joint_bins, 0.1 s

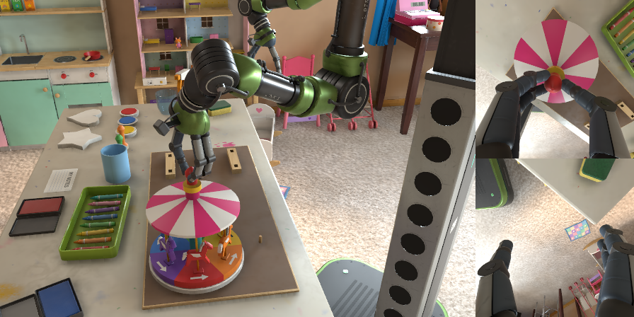R joints 2 49 28 -1 -116 -2, 650 -240 176, 2 0 -100, 100 0 2, 126, tips 0 -75 146, 12 74 147, -12 74 147. L joints 75 -4 120 37 -101 110, 229 560 245, -4 10 -99, 100 -8 -5, 15, tips 0 17 143, 12 -15 146, -12 -16 146. Torso joints 748. Base. Camera -336 1076 707, 56 -66 -50, -76 -65 0

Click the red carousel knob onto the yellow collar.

128 128 128 128 128 128 255 128 128 128 128 128 128 128 128 128 128 128 127 128 129 128 1 128 128 128 128 128 128 128 128 128 128 128 128 128
